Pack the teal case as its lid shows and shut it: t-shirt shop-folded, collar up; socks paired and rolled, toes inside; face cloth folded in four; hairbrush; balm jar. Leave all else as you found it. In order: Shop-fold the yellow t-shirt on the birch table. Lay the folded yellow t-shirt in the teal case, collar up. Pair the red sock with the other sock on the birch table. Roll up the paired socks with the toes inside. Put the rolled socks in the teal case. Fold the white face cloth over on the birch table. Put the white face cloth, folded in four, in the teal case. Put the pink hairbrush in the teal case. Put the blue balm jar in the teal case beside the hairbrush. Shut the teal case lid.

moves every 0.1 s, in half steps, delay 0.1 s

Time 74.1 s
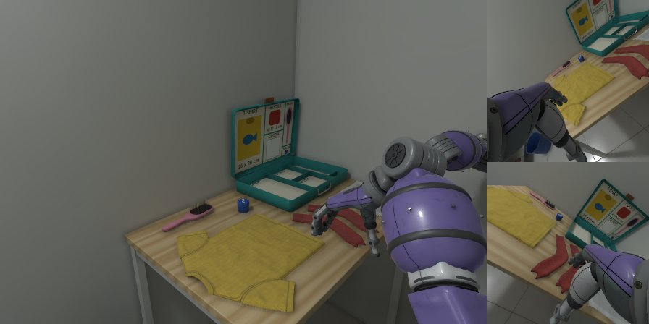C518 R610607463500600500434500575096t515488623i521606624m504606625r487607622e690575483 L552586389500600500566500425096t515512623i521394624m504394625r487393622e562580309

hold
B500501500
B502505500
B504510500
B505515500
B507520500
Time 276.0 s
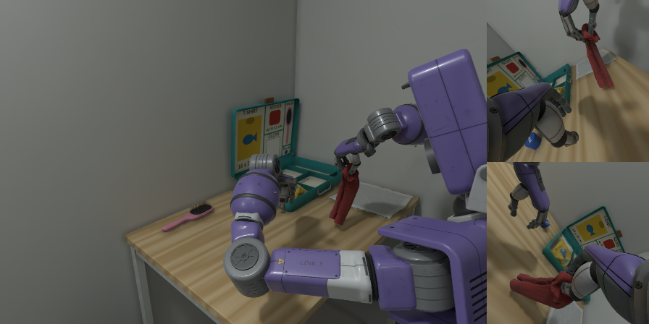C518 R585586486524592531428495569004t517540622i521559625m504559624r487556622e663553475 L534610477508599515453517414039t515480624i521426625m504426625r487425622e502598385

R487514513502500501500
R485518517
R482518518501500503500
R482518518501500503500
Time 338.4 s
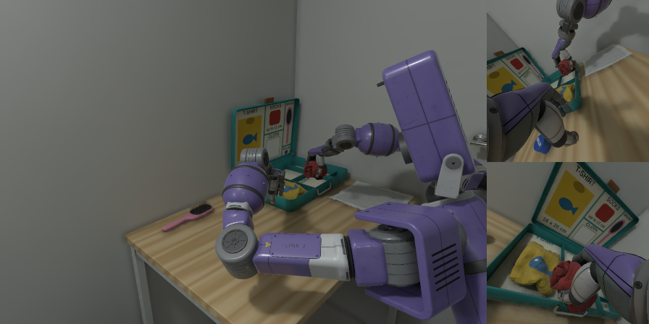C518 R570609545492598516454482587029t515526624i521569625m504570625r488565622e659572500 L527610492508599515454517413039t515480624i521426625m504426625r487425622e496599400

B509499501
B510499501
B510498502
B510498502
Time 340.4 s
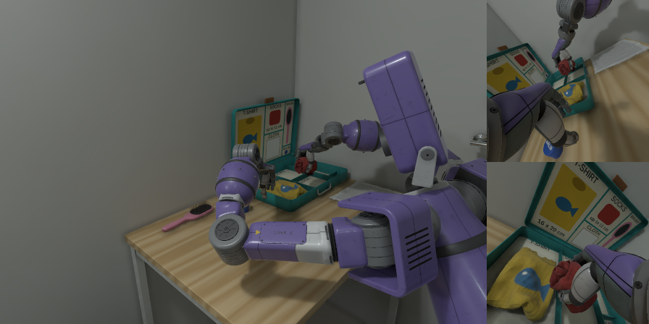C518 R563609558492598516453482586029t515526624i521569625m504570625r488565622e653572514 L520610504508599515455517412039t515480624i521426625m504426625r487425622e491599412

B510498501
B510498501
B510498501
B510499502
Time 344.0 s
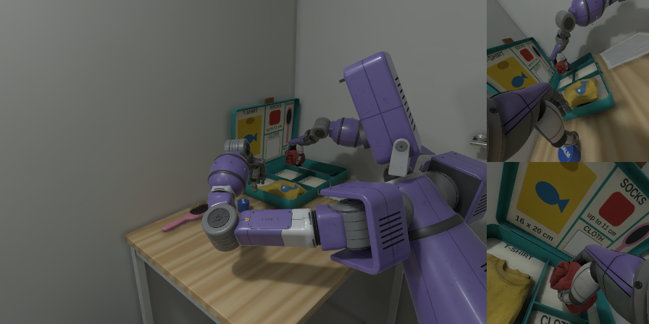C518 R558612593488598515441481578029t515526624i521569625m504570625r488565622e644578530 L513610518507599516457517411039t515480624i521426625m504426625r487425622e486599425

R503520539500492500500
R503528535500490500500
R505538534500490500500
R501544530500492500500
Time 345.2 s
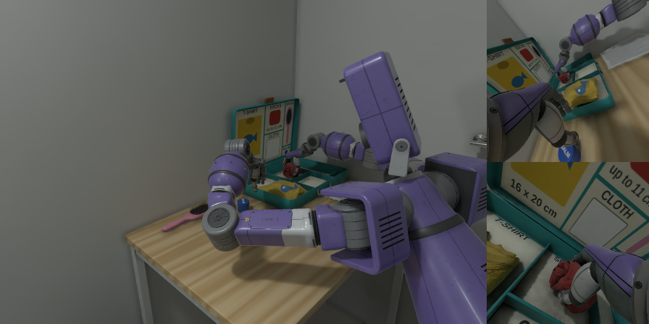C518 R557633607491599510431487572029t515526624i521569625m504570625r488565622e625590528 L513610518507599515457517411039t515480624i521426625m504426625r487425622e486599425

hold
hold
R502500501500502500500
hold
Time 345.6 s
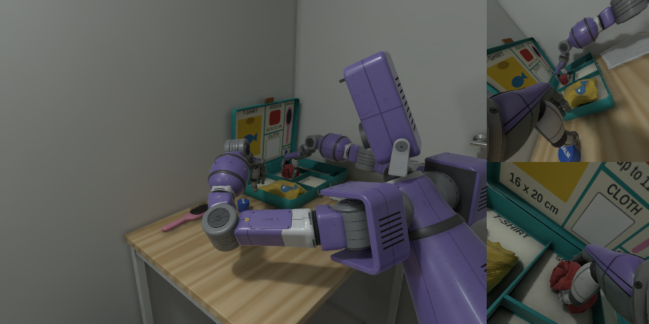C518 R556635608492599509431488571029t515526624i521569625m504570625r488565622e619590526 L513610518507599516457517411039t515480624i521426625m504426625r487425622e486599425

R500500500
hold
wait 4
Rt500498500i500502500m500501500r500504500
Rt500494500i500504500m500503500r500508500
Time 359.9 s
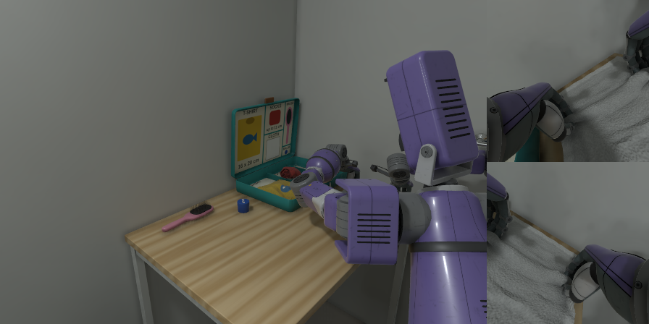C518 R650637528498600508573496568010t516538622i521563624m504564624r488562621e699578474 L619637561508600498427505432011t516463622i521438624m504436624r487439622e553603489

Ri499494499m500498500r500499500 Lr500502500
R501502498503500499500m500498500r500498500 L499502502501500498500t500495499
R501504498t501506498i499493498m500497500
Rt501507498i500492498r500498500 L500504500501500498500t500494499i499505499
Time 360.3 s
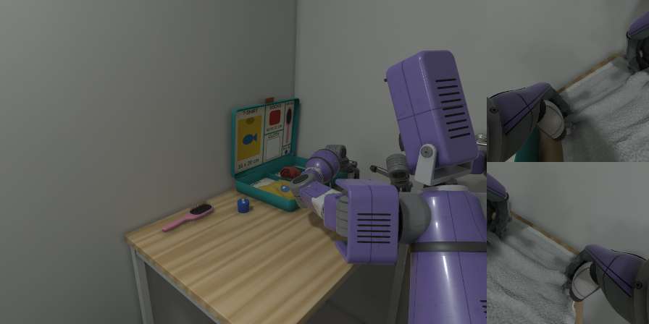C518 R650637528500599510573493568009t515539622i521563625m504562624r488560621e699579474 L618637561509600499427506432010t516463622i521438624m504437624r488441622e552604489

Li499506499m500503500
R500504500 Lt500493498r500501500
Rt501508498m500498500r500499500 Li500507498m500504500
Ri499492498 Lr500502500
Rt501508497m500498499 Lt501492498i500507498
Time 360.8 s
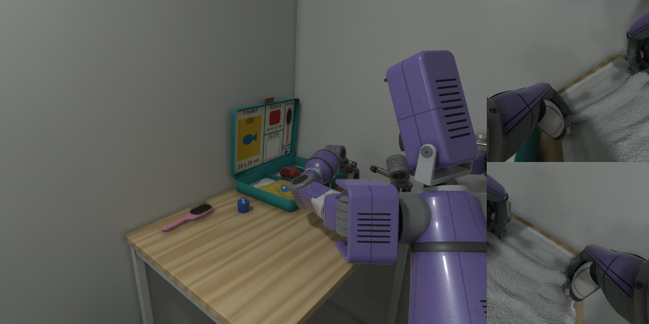C518 R650637528500599510573493568007t515539623i521563625m504560624r488558621e699579474 L619637561510599499427507432009t516463623i521438625m504438625r488443622e551604488

Rt501509497i499491498m500498499r500499500
Rt501511496i499489497m500497499 Lt501489497i499509498m500504499
Rt502515494i499487496m500496499 L500504500t501485494i499511496m500506498r500501500
R500502500 L500502500t501486494i500511496m500506498
Rt503515494r499499500 Lr500501500
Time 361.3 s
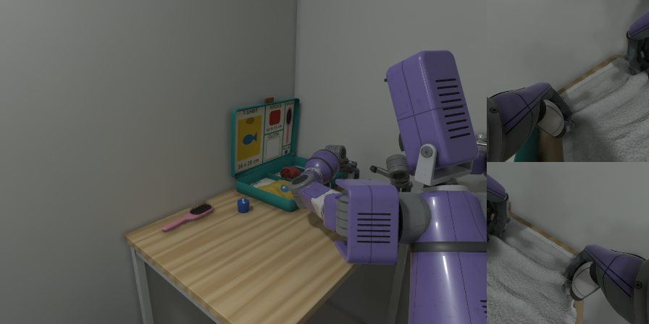C518 R650637528500599510573493568004t513541622i521562625m504559624r488557621e699579474 L619637561510599499427507432002t517458622i521441624m504441624r488444621e551604488

Ri500487496 L499500502r500501500
hold
R501500498m500496499
Rr500499500 Li499511497m501504499
L500500500
R500502500t504515494 Lt501488495
Lt501487495i499511496m500505499r500501500
Rm501495498 Lt501486495
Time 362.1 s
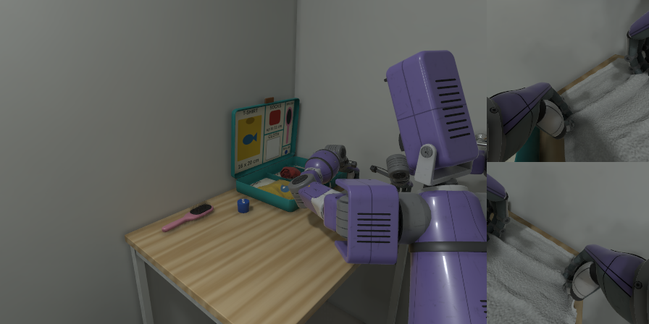C518 R650637528500600510573493568003t513542622i522561625m504559625r487556621e699578474 L618637561510599499427507432002t517459622i521441625m504443625r488446621e551604488

Ri498487495 Lm500505498r500501500
R500500500t504514495i498488496 Lr500501500
R500494500t504513495m500496498 L500496500t501487495m500505498r500501500
R500488500i499488496 L499488502t500488495
R500484500502500501500t504512496i499488496r500499500 L499482502498500499500
R503480499m500496499 L500480500t500489496
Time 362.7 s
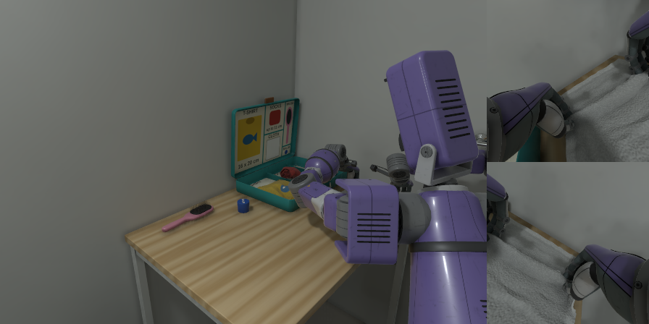C518 R650635528500600510573494568003t513542622i521561626m504559624r487555621e699578474 L618635561510599499427507432002t516459622i521441625m504443625r488447621e552603489

R503478499502500501500 L500478500i500511497
R500476500 L500476500
R500476500 L499476502r500501500
R500476500499500502500 L500476500498500499500
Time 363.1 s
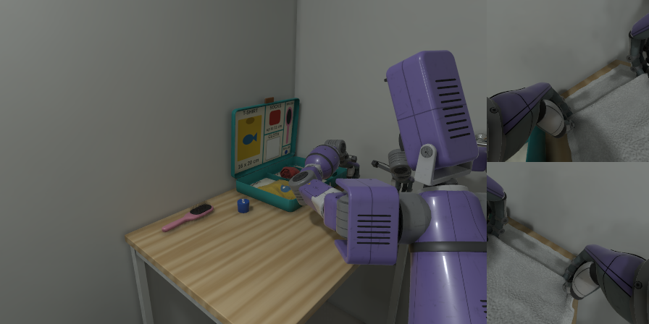C518 R650630528499599511573493568002t513542622i521559625m504560626r487555621e700576473 L618630561511599498427507432002t517459623i522442626m504443625r488447621e552600489

R501478498 L500476500497500501500
R501480498 L500478500
R500482500 L499482502
R500484500499500502500 L499486502
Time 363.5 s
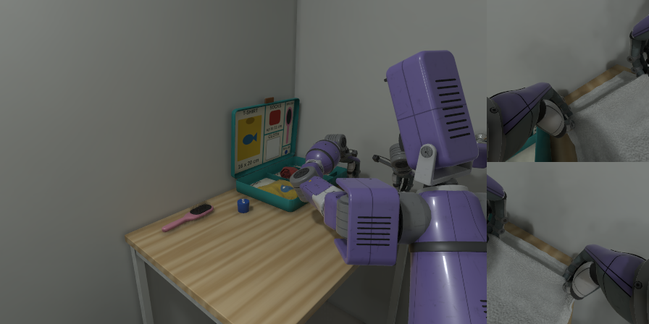C518 R650625527498599511573494568002t513542622i521559625m504560626r487555621e700574472 L618625561510599497427506432002t517459623i522442626m504443625r488448621e553598490

hold
L500496500
hold
hold
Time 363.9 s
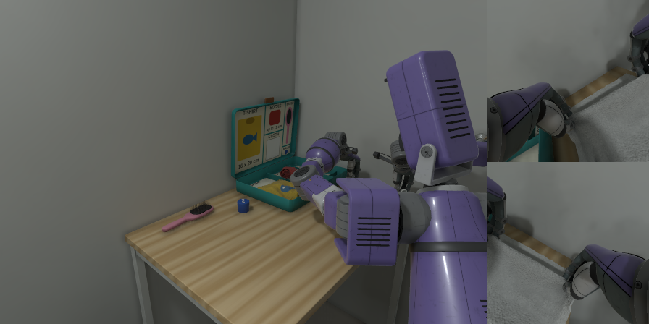C518 R650624527497599510573495568002t513542622i521559625m504560626r487555621e700573472 L618624562510599497427506432002t517459623i522442626m504443625r488448621e553597490

hold
R500490500e498486499 L500490500499500502500
R500478500 L498480499
R501470498497500501500 L498472499
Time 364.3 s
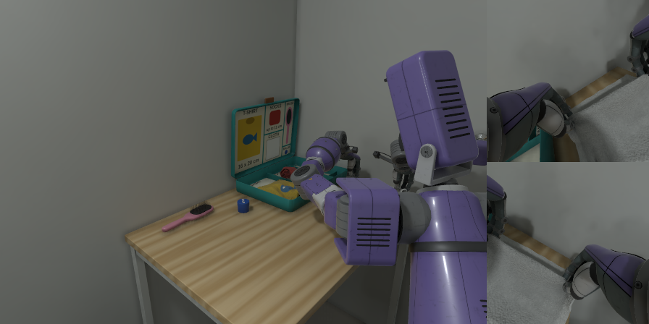C518 R650622528497599510573495568002t513542622i521559625m504560626r487555621e700572472 L618622562509600497427505432002t517459623i522442626m504443625r488448621e553597490

R501470498 L499470502
R500466500 L500466500499500502500
R500464500499500502500 L500464500e505470503
R500462500 L500462500497500501500
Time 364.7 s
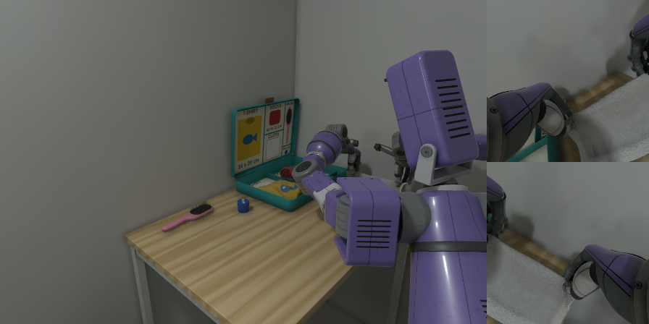C518 R650615527497600509573496568002t513542622i521559625m504560626r487555621e700568471 L618615561509600497427504432002t517459623i522442626m504443625r488448621e555591491

R501464498 L498464499
R500466500499500502500 L498468499499500502500
R500468500r500499500 L500468500
R500470500 L500472500499500502500
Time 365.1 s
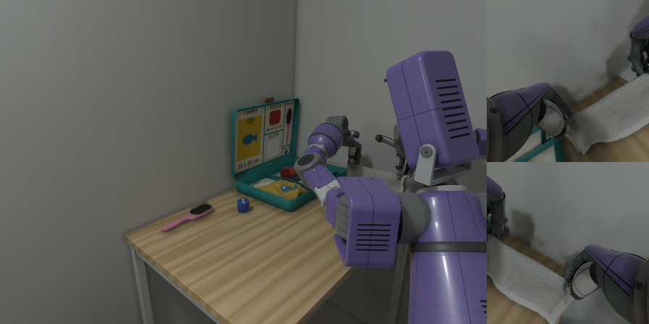C518 R650607527495600508573498568002t513542622i521559625m504560626r487555621e700565470 L618607561508600495427503432002t517459623i522442626m504443625r488448621e557586491

R498478499 L500476500
R498488499497500501500 L500486500
hold
R500500500500500500500
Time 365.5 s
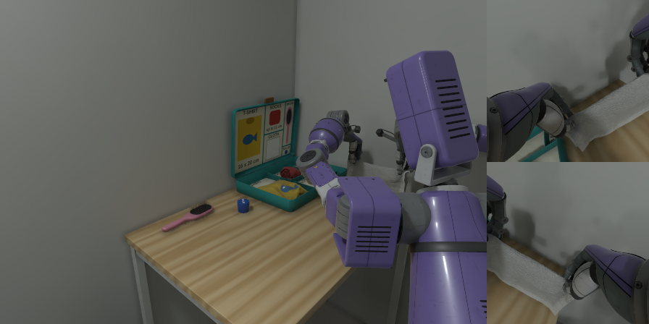C518 R649604527495600507573499568002t513542622i521559625m504560626r487554621e699564470 L618604561507600495427502432002t517459623i522442626m504443625r488448621e558584491

R500500500
hold
hold
hold
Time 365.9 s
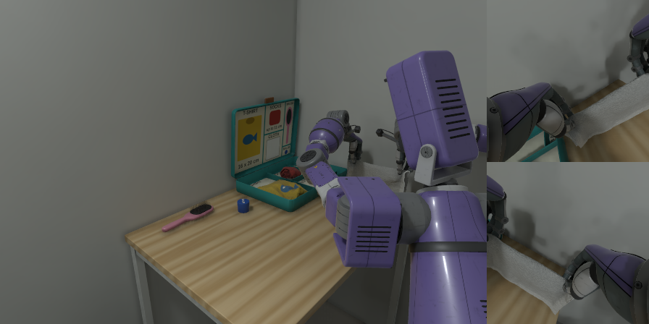C518 R649604527495600507573498568002t513542622i521559625m504560626r487554621e699564470 L618604561507600495427502432002t517459623i522442626m504443625r488448621e558584491

hold
hold
hold
hold
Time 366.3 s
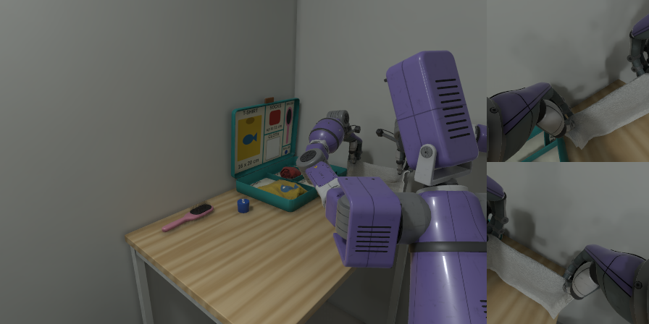C518 R649604527495600507573498568002t513542622i521559625m504560626r487554621e699564470 L618604561507600495427502432002t517459623i522442626m504443625r488448621e558584491

hold
hold
hold
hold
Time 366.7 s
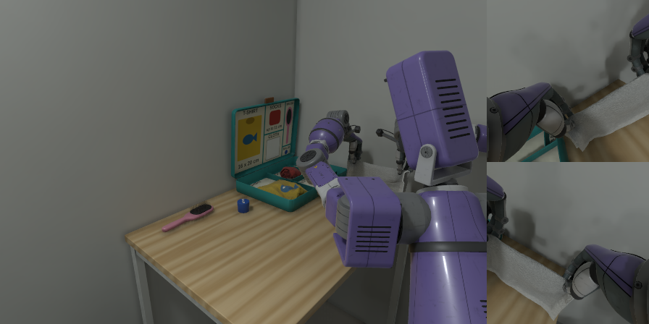C518 R649604527495600507573498568002t513542622i521559625m504560626r487554621e699564470 L618604561507600495427502432002t517459623i522442626m504443625r488448621e558584491

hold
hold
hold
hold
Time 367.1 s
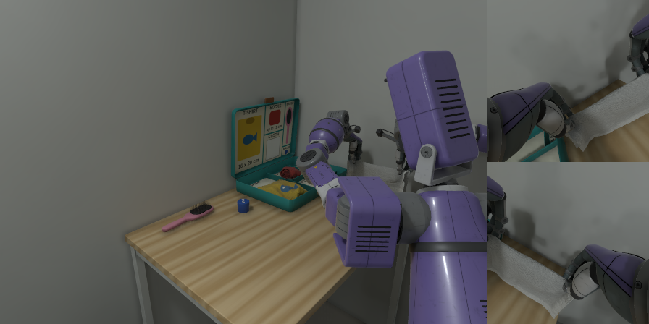C518 R649604527495600507573498568002t513542622i521559625m504560626r487554621e699564470 L618604561507600495427502432002t517459623i522442626m504443625r488448621e558584491

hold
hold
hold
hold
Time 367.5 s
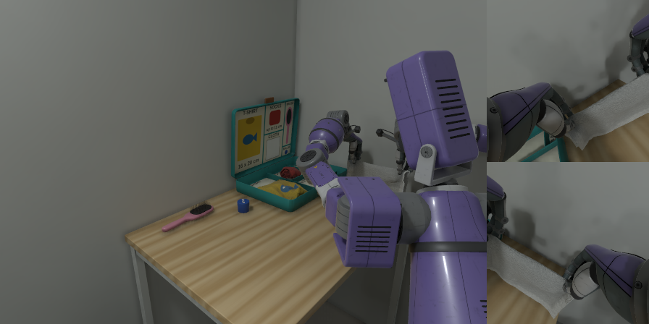C518 R649604527495600507573498568002t513542622i521559625m504560626r487554621e699564470 L618604561507600495427502432002t517459623i522442626m504443625r488448621e558584491

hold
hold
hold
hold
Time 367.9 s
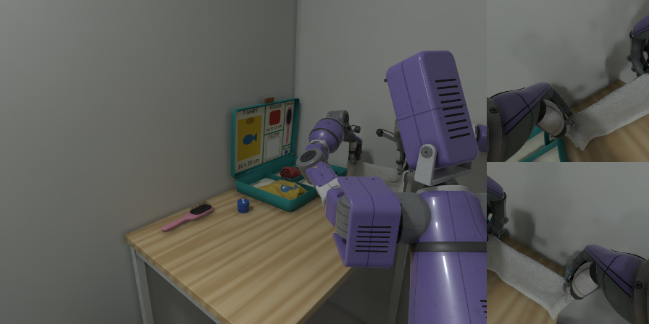C518 R649604527495600507573498568002t513542622i521559625m504560626r487554621e699564470 L618604561507600495427502432002t517459623i522442626m504443625r488448621e558584491

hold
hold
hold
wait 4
R496508494e501496498 L496508496
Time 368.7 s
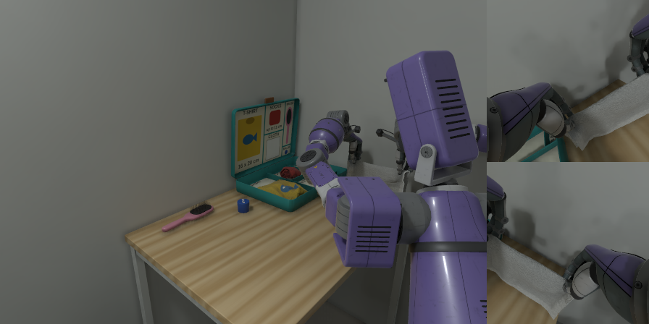C518 R649604527495600507573498568002t513542622i521559625m504560626r487554621e699564470 L618604561507600495427502432002t517459623i522442626m504443625r488448621e558584491

R492518489 L489518490
R487522489501500498500 L486522488
R487522487 L486522488501500498500
R487520487501500498500 L487520487
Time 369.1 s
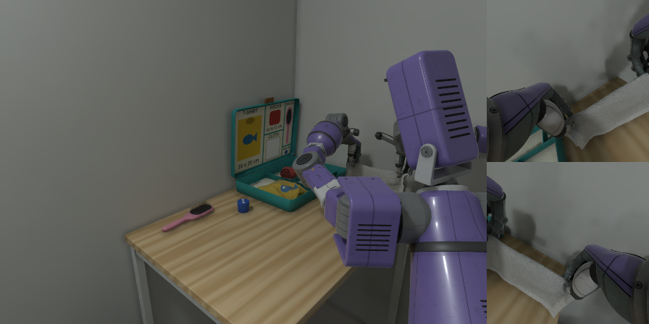C518 R648607526496600508573498568002t513542622i521559625m504560626r487554621e699564471 L616607560507600495427502432002t517459623i522442626m504443625r488448621e554587491

R486518484 L483520485501500498500
R482516482503502499500e490490502 L482516482501500498500
R480514481503502499500e485476499 L480514481501500498500
R478512478502500496500e483484503 L478512478502500496500
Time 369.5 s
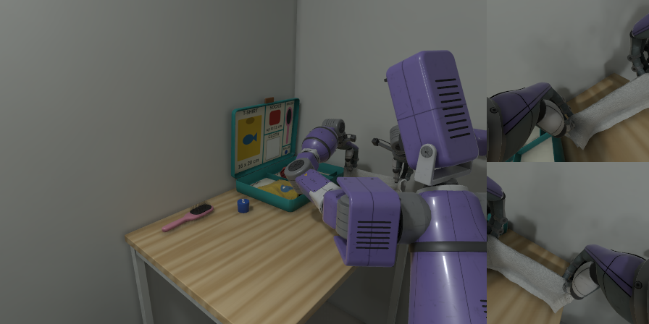C518 R645611522497600509573496568002t513542622i521559625m504560626r487554621e697565472 L613611556509600496427504432002t517459623i522442626m504443625r488448621e547591489

R475512474502500496500e481492506 L474512476
R473514473502500496500 L472514475504500497500
R473512473504500497500e479488505 L473512473
R473514473e471480504 L471514472502500496500
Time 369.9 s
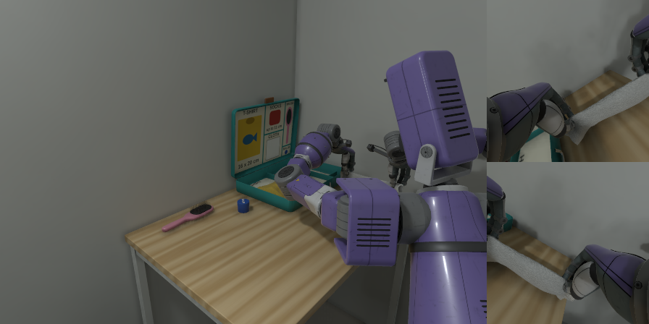C518 R639614517499599511573493568002t513542622i521559625m504560626r487554621e692561473 L607614551511599499427507432002t517459623i522442626m504443625r488448621e536597485

R471514472502500496500e470484505 L472514475502500496500
R472518475503500495500e470496510 L472520475502500496500
R474522476504500496500e471506512 L474524476504500497500
R476524477504500497500e468504511 L474522476504502496500
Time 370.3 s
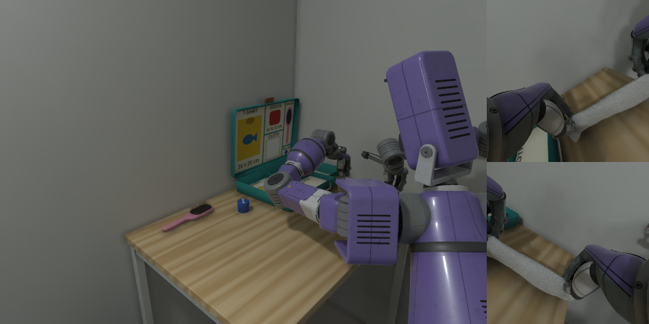C518 R633617512502599513573490568002t513542622i521559625m504560626r487554621e687559474 L602617546513599500427510432002t517459623i522442626m504443625r488448621e529600481

R475526474502500496500e465492507 L474526476503502495500
R476524477504500497500e461482503 L476526477503500495500
R478524478504500496500 L478524478
R479524479503500495500 L479524480504500497500
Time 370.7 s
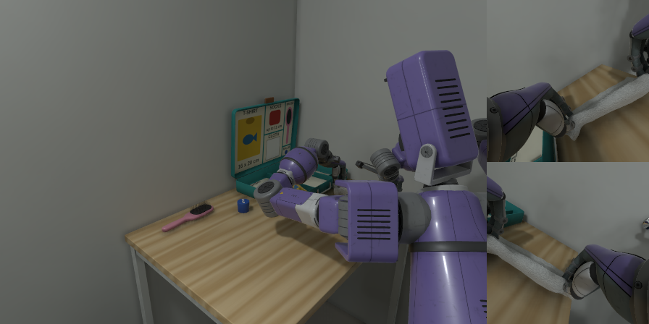C518 R628622507504599516573486567002t513543622i521559625m504560626r487554621e679558476 L596622541517599503428515433001t517459623i522442626m504443625r488448621e521604475

R479524479502500496500 L479524480504500496500t500488496
R480522481504500497500 L479522480504500496500
R480522481504500496500 L480520481503500495500
R482520482504500496500 L481520484503500495500t500488495m500505498r500501500e472502470
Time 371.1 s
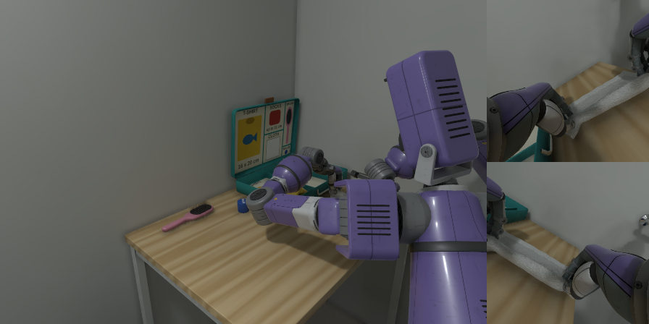C518 R623628502507598519572481567002t513543622i521559625m504560626r487554621e670561479 L591628536520598507428519433001t517459623i522442626m504443625r488448621e513608467

R482518482504500496500 L481520484504500496500
R482518482504500496500 L483518485504500497500
R483516485503500495500 L485518486504500497500
R487516487502500496500 L485518486504500496500
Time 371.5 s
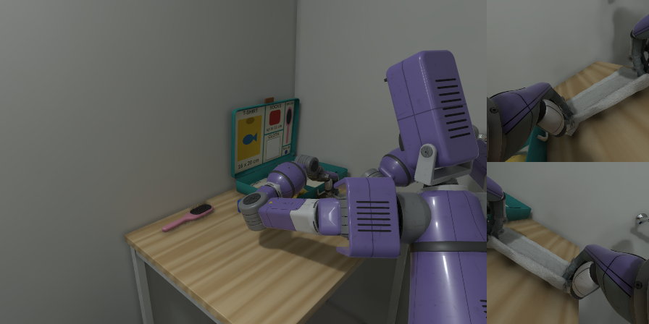C518 R619632498511597523571477566002t513543622i521559625m504560626r487554621e663563480 L588632533523597509429523434001t517459623i522441626m503443625r488449621e508608461

R488516487504500497500e479518505 L485516486
R491510491e487516504 L493508492501500498500
L496502498
Rm501494497
